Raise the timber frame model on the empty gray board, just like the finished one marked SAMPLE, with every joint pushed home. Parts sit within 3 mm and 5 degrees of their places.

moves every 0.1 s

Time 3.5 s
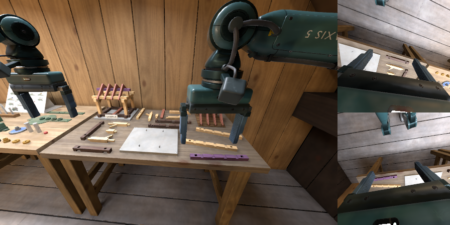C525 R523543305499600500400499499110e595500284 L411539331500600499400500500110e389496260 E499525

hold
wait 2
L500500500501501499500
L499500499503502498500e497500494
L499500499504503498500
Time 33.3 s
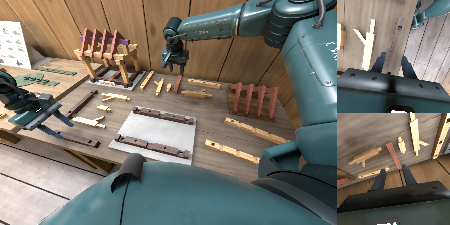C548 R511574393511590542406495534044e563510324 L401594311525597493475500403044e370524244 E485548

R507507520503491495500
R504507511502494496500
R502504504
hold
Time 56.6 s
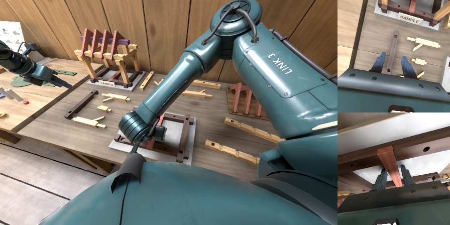C548 R486604315511588546403500525038e534515323 L381577363512588545597500474044e378526263 E485548

hold
hold
R500495500 L500504500
R500488500 L499509499
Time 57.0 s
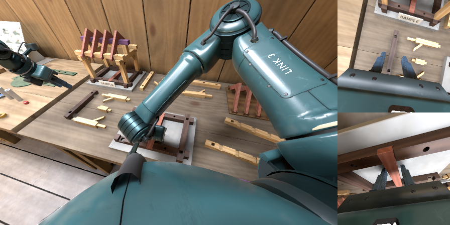C548 R486604315512588546403500525038e534515323 L381577363512588545597500474044e378526263 E485548

R500478500 L499519498
R501471500500502502500 L499527497
R506475502499508505500 L499531499e500508501
R511483505498513508506e525490500 L500529501e501508503
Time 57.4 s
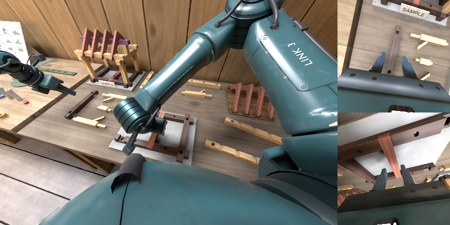C548 R487593316511589545405497530038e540508323 L381588362512588545597500474044e377530263 E485548

R514489506497516510500 L501521503
R516491506497517510500 L501513503
R518493507498517509500
R518494508498517509500 L500501500
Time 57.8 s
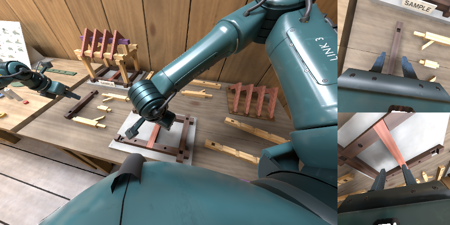C548 R493588318508592539414486550044e553507323 L381594363512588545597500474044e378532264 E485548

R518495507497517509500
R518495507497517509500
R518495507497517508500
R518496507497518508500
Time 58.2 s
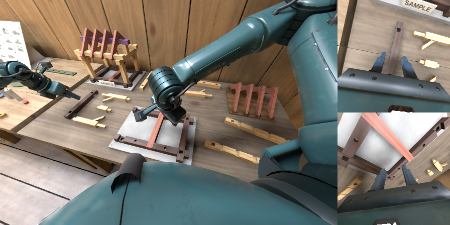C548 R501586322505594533435478573044e567508322 L381594363512588545597500474044e378532264 E485548

R519496508496518508500
R519496508496517507500
R518496507496517507500e527501491
R518497507496518507500e526501490
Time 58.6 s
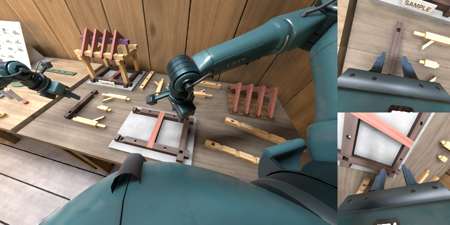C548 R510584325502596526459476588044e581510319 L381594363512588545597500474044e378532264 E485548

R518497507496518506500e526505491
R519497508496518506500
R518497508496518506500
R518497507496518505500
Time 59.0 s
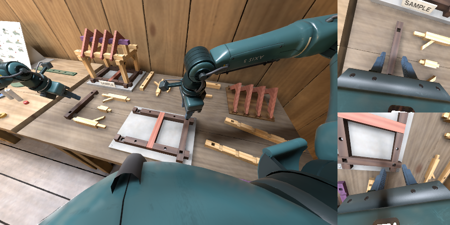C548 R518583328499598520487480597044e592513315 L381595363512588545597500474044e378532264 E485548

R519496507496518505500
R519497508496518505500
R518498508495518505500
R518498508495518504500
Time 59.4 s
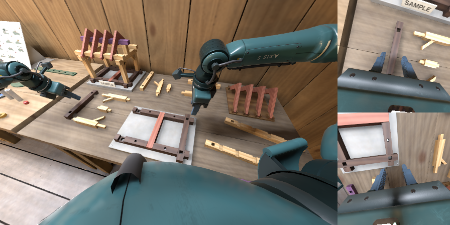C548 R526582332496599514516486598044e602517309 L381595363512588545597500474044e378532264 E485548

R518497507495518504500
R518497507495518504500
R519498508495518504500
R519498508495518503500e513503488
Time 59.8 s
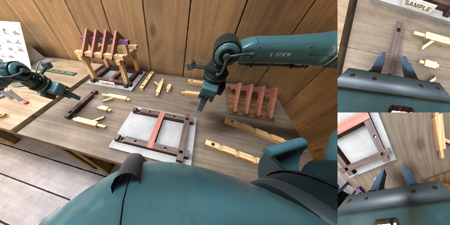C548 R533580335493599509540494592044e609520304 L381595363512588545597500474044e378532264 E485548

R519498507494518503500
R518498507494518503500
R518498508494518502500
R519498508494518502500
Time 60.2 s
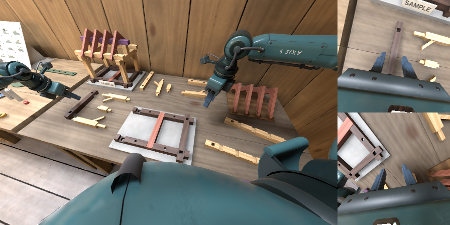C548 R542580338490599502566506575044e613522299 L381595363512588545597500474044e378532264 E485548

R519498508494518502500
R519499507494518501500
R518499507494518501500
R518499508493519501500
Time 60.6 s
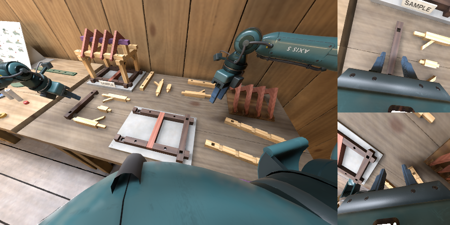C548 R550579342487599496583514554044e616524296 L381595363512588545597500474044e378532264 E485548

R519498508493518501500
R519498508494518500500
R519499508493518500500
R518500508493518500500
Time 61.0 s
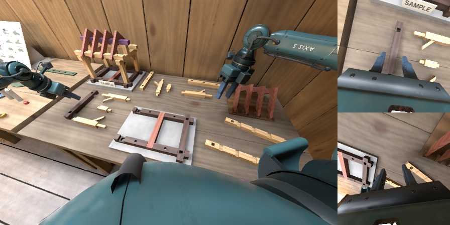C548 R559578345483598489594519527044e618526294 L381595363512588545597500474044e378532264 E485548

R519500508493518499500
R519499507493518499500e500497499
R519500507492518499500
R518499508492517499500
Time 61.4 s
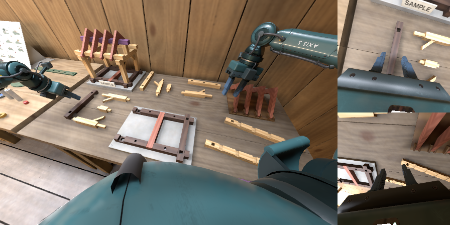C548 R567578348480597483598520498044e618525294 L381595363512588545597500474044e378532264 E485548

R519500508492518498500
R519501508493518498500
R518501507492517498500
R518501508492517497500
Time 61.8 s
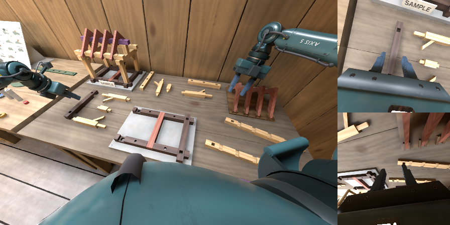C548 R575578352477595477594515470044e617525295 L381594363512588545597500474044e378532264 E485548

R518502508492517497500
R518503507492517497500
R517506506492516497500
R515508506492515497500
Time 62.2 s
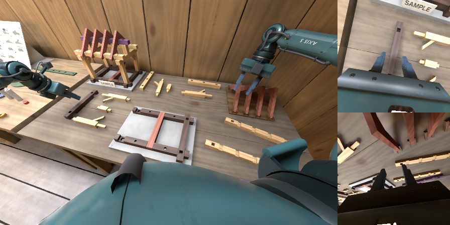C548 R583579355475593472584506445044e615526297 L381594363512588545597500474044e378532264 E485548

R510507504494511497500
R506505503496507498500
hold
R500501500
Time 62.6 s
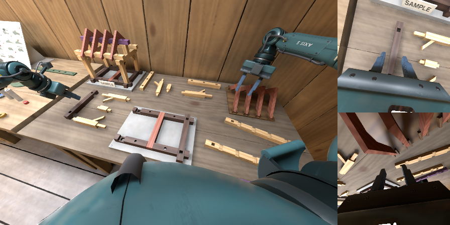C548 R586582356473591469577500436044e614526299 L381595363512588545597500474044e378532264 E485548

hold
hold
L502509504
L504519508
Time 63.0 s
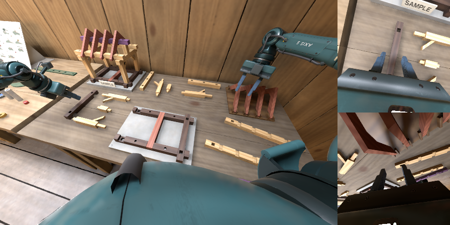C548 R586582356474591469577500436044e614526299 L381596363512588545597500474044e378533265 E485548

L505525511
L505525512
L504522511
L502515508
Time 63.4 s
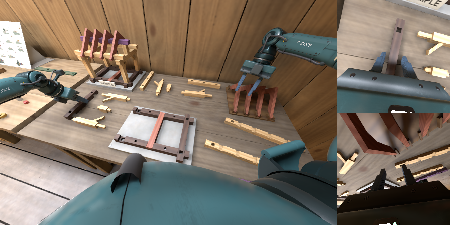C548 R586582356474591469577500436044e614526299 L383606368512588545597500474044e383539271 E485548

L501507504
hold
hold
L500500500500500500460
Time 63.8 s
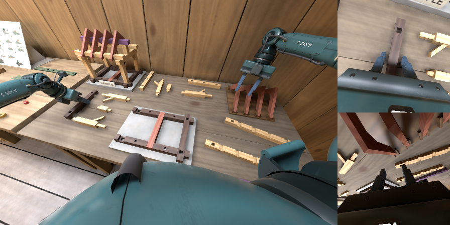C548 R586582356474591469577500436044e614526299 L384608369512588545597500474044e384540272 E485548

L499501500500500500460
L500501500500500500460
hold
hold
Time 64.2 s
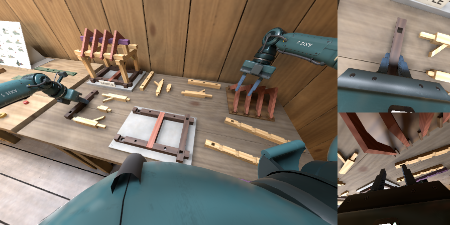C548 R586582356474591469577500436044e614526299 L384608369512588545597500474023e384540272 E485548

hold
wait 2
L500495500
L500489500
L502478499500500501500
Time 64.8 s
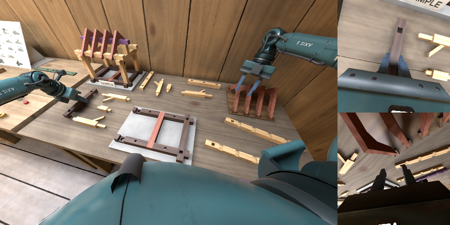C548 R586582356474591469577500436044e614526299 L384605369512588545597500474023e383539272 E485548

L507470496
L517467492
L526469487500500501500
L535475482
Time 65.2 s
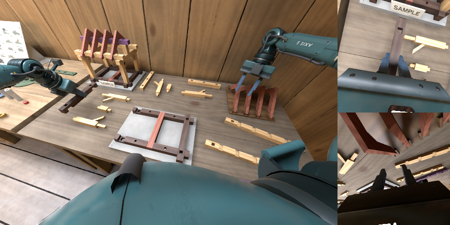C548 R586582356474591469577500436044e614526299 L392592365510588546597502475023e380530267 E485548

L542480478500500501500
L544486477500500501500
L546489476500501501500e499482493
L547493476500501501500
